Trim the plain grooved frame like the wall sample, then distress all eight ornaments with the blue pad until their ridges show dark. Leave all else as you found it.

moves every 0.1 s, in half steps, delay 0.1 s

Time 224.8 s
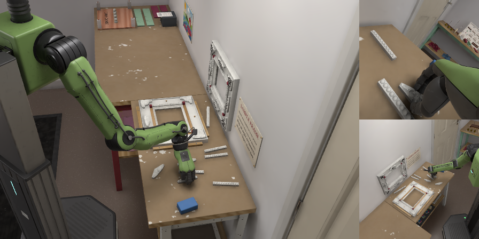C540 R517789497499600500535500406026t515525624i524567625m506566626r490540566e450714480

R499500510t502520494i499493498m500491496
R498486512497498497500t501518495i499492498m499490496r500500497
R501466515495492496500r500500497
R505444521494484498500
R515436531494478498500r500500497
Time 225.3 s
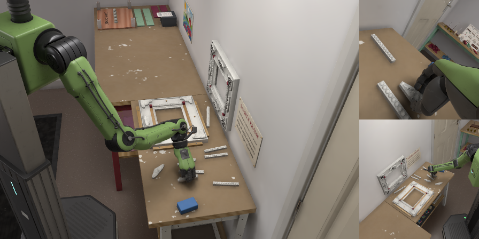C540 R518783497501600498538498408024t516528624i523567625m506566625r490540562e451712476

R527444539496470499500
R534464543498464499500r500501497
R535482544500462500500
R534498543502462501500
R534504542500462500500t500517495r500501498
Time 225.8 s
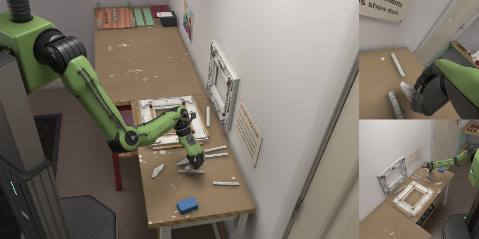C540 R525770504501600497563497422024t516528624i523567625m506566625r490541558e454709474

R536506542500462500500
R535508544500462500500
R535512546498462499500
R534512548498462499500
R532514547496462499500
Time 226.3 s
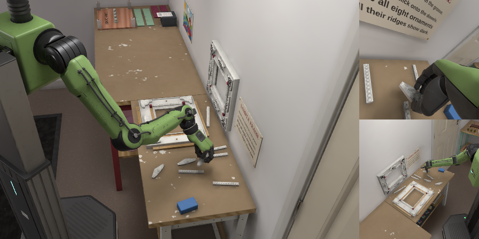C540 R536770511501600498585498448023t515528624i523567625m506566625r490542556e457708477

R532514547497462497500
R528514546497466497500
R522514540497472497500
R515514531497482497500
R504512520499492497500
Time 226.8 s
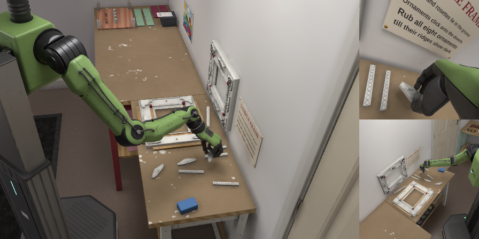C540 R544771519503600495597496476023t515528624i523567625m506566625r490542556e459708482

hold
hold
hold
B500500504
B502500515
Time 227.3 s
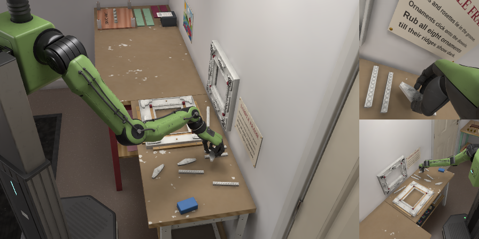C540 R545771519504600496597496478023t515528624i523567625m506566625r490542556e459708482

B504500532
R495508519 B506500550
R496510522498500499500 B508500562
B510501570
R488508519 B510501573
